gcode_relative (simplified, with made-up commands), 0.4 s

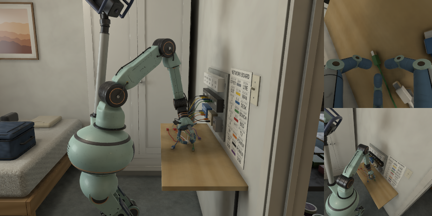R 393 -39 839, 2 -62 -79, -2 79 -62, 28, tips 0 -22 133, 19 11 133, -20 11 133. Base. Camera -144 -1226 1344, 29 93 -23, 96 -30 1

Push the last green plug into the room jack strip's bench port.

G91 G1 X1.6 Y-0.6 Z-1.0 A0.0 B0.0 C-1.2 S28.3
